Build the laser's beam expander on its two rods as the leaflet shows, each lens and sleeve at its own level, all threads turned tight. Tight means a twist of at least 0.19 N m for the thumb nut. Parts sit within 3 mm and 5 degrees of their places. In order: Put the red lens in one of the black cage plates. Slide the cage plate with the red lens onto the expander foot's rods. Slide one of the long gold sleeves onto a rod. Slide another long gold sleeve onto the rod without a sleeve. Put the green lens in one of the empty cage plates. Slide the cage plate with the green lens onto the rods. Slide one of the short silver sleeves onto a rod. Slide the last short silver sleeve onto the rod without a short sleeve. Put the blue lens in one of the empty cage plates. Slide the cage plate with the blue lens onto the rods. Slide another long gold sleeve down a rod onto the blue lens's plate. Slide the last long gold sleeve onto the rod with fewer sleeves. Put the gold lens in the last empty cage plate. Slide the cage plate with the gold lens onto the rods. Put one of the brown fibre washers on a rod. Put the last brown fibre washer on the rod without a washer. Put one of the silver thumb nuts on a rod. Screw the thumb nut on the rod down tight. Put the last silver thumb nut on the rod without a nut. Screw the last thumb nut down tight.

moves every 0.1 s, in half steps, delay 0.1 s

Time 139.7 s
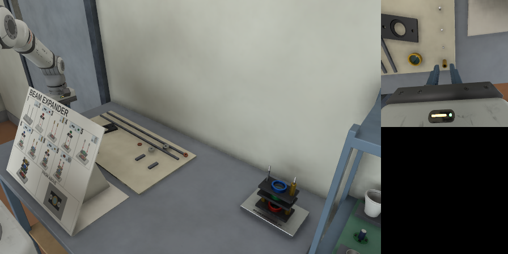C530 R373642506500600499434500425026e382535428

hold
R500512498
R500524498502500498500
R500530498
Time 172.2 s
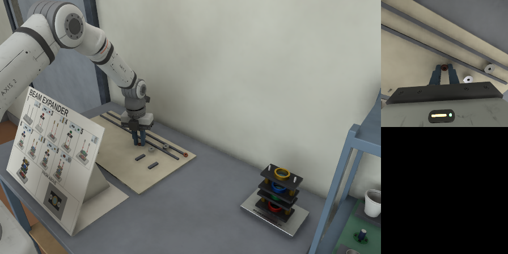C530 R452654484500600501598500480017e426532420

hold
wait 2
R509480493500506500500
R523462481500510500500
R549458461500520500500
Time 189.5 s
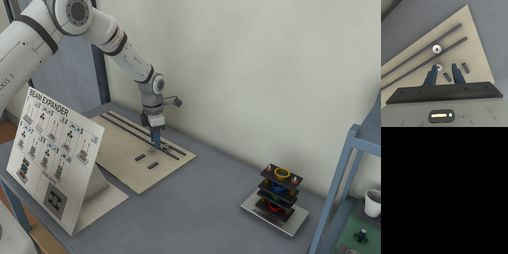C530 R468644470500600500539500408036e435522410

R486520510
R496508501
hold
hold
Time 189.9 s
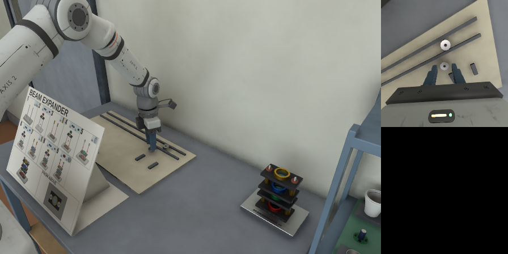C530 R465648473500600500543500410036e433526413

R498506500502500500500
R498514500
R498518498
R500514500
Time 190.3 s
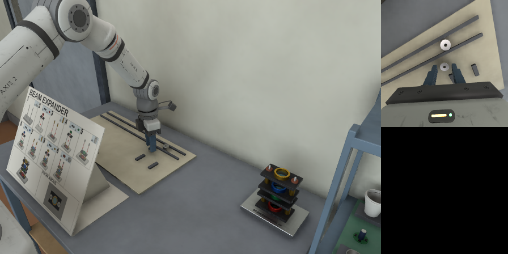C530 R464650472500600501544500410036e433526414

R500508500
hold
hold
R498498500500500500464
hold
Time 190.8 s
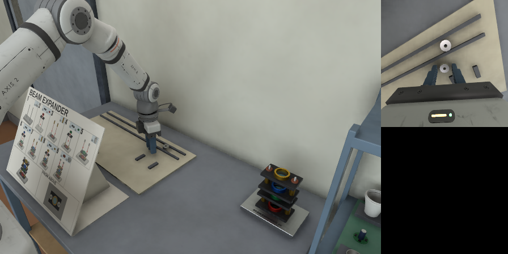C530 R464652472500600501543500410036e434528414

R500500500
hold
hold
R500500498
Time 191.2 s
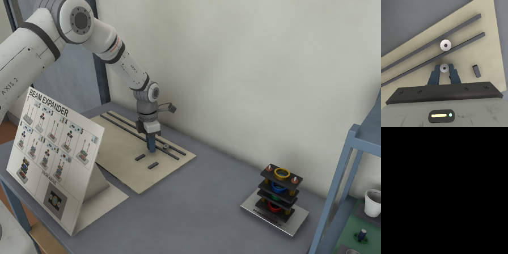C530 R464652472500600501543500410022e433528414

hold
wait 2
R509482493500502500500
R523462483500504500500
R546454465500510500500
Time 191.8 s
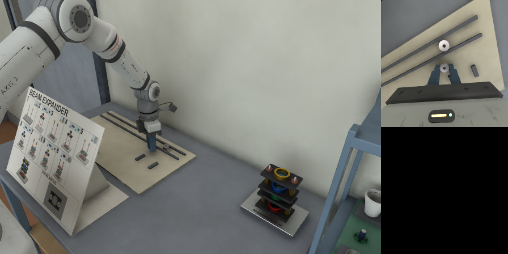C530 R466650471500600501543500410022e434527414

R567462448500514500500
R580466440500516500500
R583466436500518500500
R583464436500518500500
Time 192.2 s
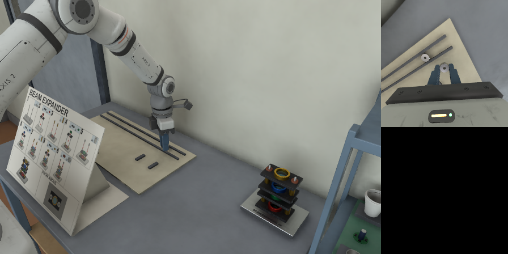C530 R480641461500600501533501406022e439521406

R581464436500516500500
R583464438498516500500
R583464438498516500500
R583466438500516498500
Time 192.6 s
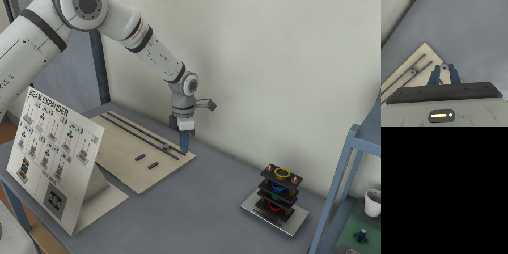C530 R498634447500600501521501402022e447517396

R581466438500518498500
R581464438500518500500
R583464438498516500500
R583466438498516500500
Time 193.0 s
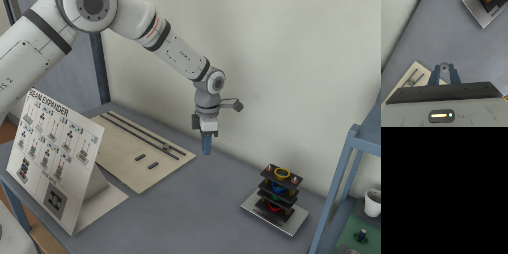C530 R516626434500600501508501400022e454515387

R581466438500518500500
R581466438500518500500
R583466436500516500500
R583466438500516500500
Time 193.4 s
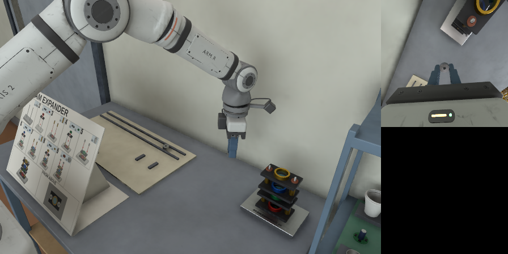C530 R533619420500600501496501400022e462517379

R583466438500516498500
R583466438498518498500
R581466438498518500500
R581466438500516500500
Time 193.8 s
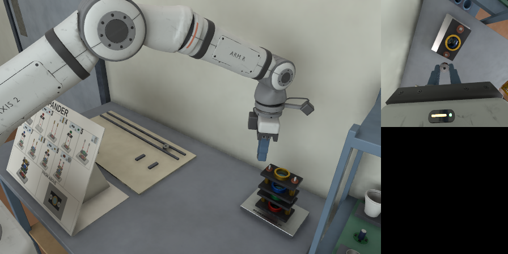C530 R549612409501600500485501401022e469523372

R578468440500516500500
R564472452500514498500
R548480467500510498500
R525488482
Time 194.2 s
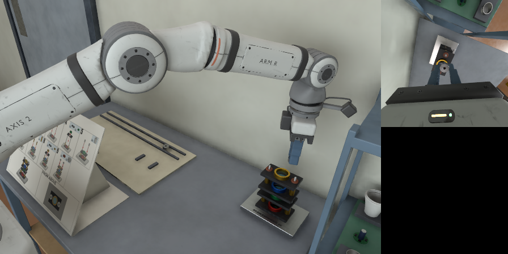C530 R566605396501600501473501404022e478534366

hold
hold
hold
hold
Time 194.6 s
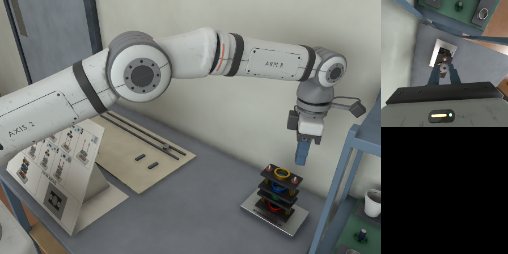C530 R568604394501600500472501404022e480538365

hold
hold
R498518500
R498536500
R500546500
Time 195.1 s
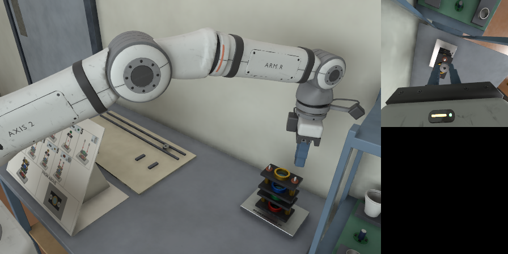C530 R568606394501600501472501404022e480538365

R500542500
R498532500
R498522500
R500516500
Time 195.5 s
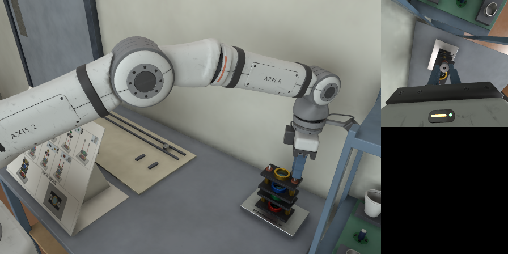C530 R568615394501600500472501404022e481540365

R500512500
R500508500
hold
hold
R500500500500544500500
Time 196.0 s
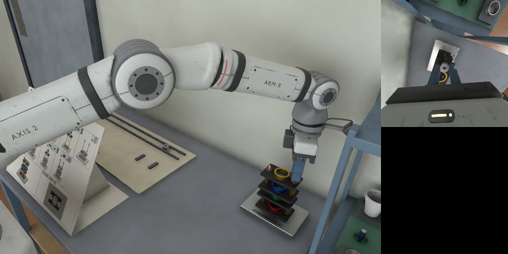C530 R568617394501600500472501404022e481541365

R500500500500586500500
R500500500498604500500
R500500500498606500500
R500500500498606500500
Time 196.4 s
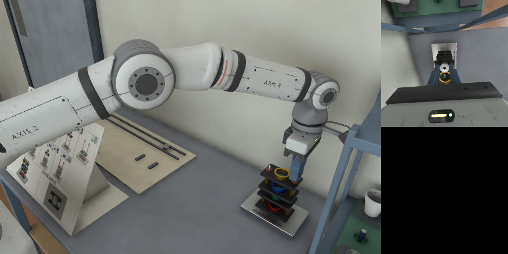C530 R568617394501600500429501429022e481541365

R500500500500606500500
R500500500500606500500
R500500500498606500500
R500500500498606500500
